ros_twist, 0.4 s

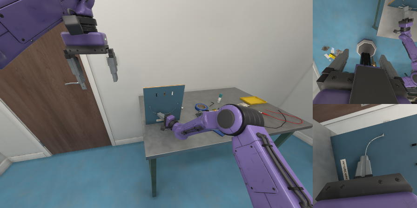R 725 -132 904, 88 48 -1, 3 -3 100, 0. L 497 120 1264, 0 0 -100, 0 -100 0, 94. Camera 139 -14 1375, 83 -13 -54, -16 -99 0

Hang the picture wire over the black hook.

right_twist: {linear: {x: -0.019, y: 0.027, z: 0.157}, angular: {x: 0.22, y: 0.21, z: -0.46}}
right_gripper: {position: 0.000}
left_twist: {linear: {x: 0.000, y: 0.000, z: 0.000}, angular: {x: 0.00, y: 0.00, z: 0.00}}
left_gripper: {position: 0.094}
